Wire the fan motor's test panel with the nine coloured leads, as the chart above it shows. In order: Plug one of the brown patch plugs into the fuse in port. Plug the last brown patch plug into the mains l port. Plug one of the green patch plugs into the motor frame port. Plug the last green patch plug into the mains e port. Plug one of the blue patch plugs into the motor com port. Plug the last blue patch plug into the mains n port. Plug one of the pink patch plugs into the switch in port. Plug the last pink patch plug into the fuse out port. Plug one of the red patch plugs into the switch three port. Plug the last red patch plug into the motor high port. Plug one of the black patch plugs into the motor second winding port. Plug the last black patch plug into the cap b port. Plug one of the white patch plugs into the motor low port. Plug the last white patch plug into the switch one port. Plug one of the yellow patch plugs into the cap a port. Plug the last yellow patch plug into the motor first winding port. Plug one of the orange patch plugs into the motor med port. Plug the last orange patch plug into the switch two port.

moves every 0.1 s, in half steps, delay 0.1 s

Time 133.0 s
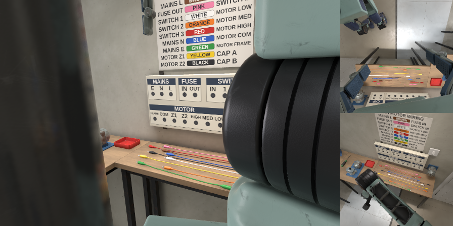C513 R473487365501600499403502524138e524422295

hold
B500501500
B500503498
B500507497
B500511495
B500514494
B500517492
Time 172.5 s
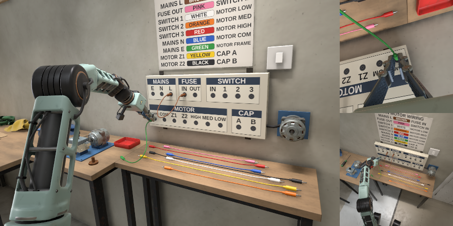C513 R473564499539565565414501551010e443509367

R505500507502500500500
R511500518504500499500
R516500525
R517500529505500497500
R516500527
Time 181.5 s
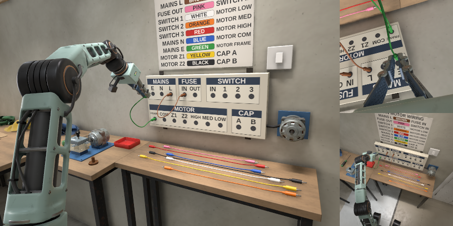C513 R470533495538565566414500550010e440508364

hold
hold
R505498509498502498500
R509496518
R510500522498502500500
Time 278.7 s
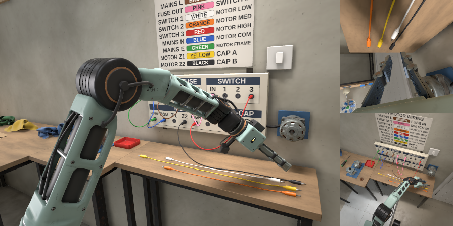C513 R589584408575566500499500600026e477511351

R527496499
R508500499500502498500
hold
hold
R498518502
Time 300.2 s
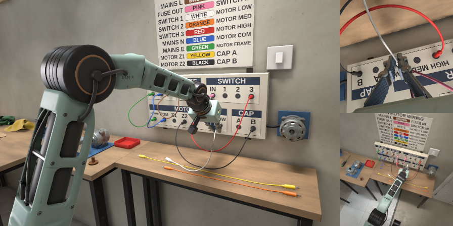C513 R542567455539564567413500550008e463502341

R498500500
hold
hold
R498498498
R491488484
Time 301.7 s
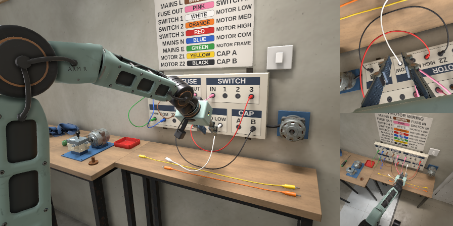C513 R529564433539562568413500550030e443497325

R443540466495484503500
R439554510493472503500
R436554542496468501500
R428542550500466500500
R421532555502464500500
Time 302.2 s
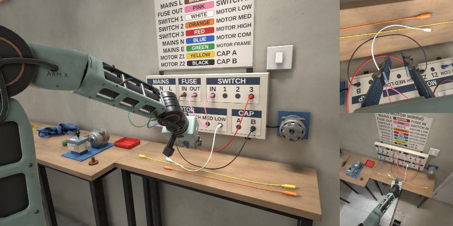C513 R511575435522564574404500528030e442496324

R423530559502466500500
R431528569500466500500
R442526575500466500500
R460522568500474502500
R477514553500482502500
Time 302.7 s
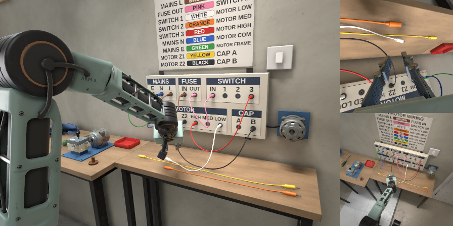C513 R495583454499564577400500499030e452498335

R489508530500488500500
R498504514
hold
hold
R500504498500500500496
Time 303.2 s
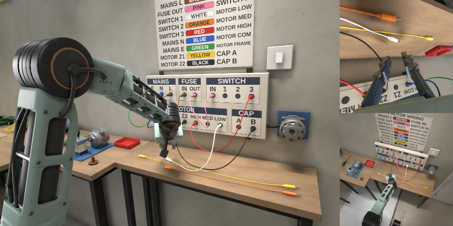C513 R493584458495564577400500493030e455500338

R502526498500494500500
R504548499500488500500
R504550499500490500500
R500538500
R500534500500498500500
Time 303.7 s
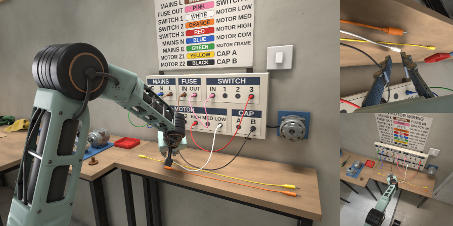C513 R494594458490564576401500487026e461502342

R500530500
R500518500
hold
R500506500498500500473
hold
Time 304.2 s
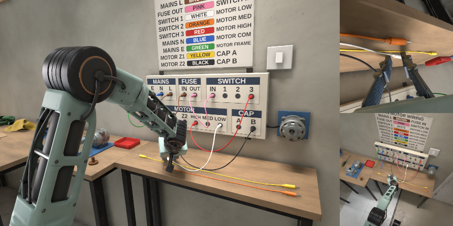C513 R494597458489564576401499486022e463503343

hold
hold
hold
hold
hold
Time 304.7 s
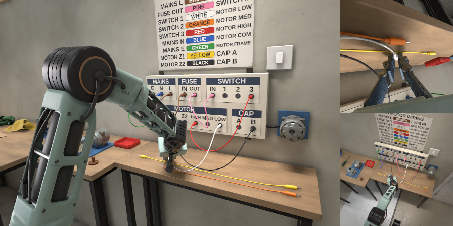C513 R493597458489564576401499486010e463503344

hold
hold
R505482497
R503456492
R498428475500504500500
R499420457500508500500
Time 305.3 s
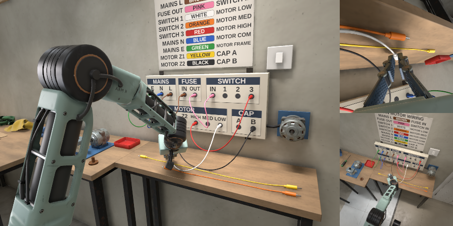C513 R494589455490564576401500488010e458500339

R514414444500510500500
R530418442500508500500
R546422447500506500500
R556422449500508500500
R561424452500510500500
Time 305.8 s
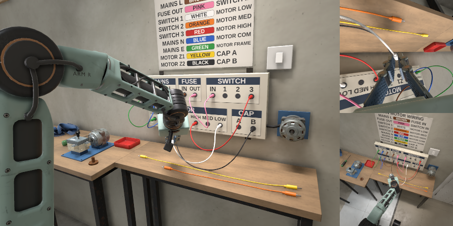C513 R501569442496564577400500495010e446497327

R563422454500512500500
R565422465500518500500
R569422476500526500500
R573424490500530500500
R579428504500532500500
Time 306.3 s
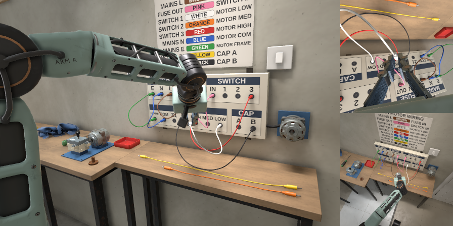C513 R520545432511564576401500515010e445497324

R583440527500534500500
R581450547502536498500
R574464566502534498500
R562476574502530498500
R547486567502524498500
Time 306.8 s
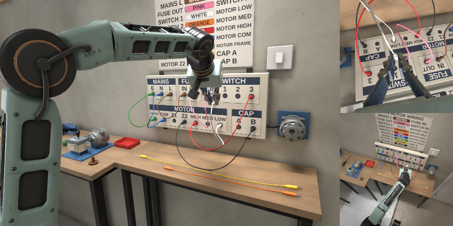C513 R540534443531565569409500541010e457499336

R532494550502516498500
R514496525502508498500
hold
R498500500
R500502500
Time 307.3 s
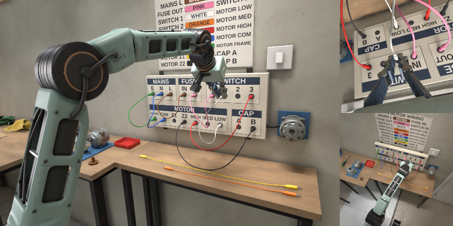C513 R546532451539564566414500551010e460501341

hold
hold
hold
R503498507500498500500
R506498511500494500500
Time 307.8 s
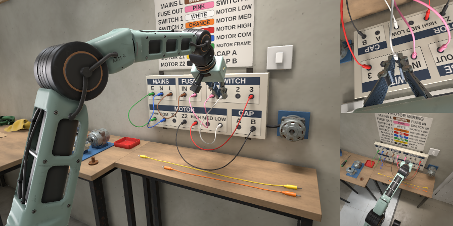C513 R546532452539564566413500550010e461502342

R508502514
R508502514502498500500
R508502514
R508500512
R505500509
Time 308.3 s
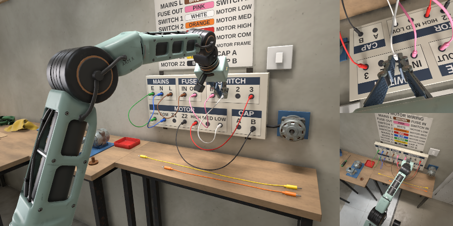C513 R548533455537564567412500548010e464503345

hold
hold
hold
hold
R506500513
R512500524502500498500
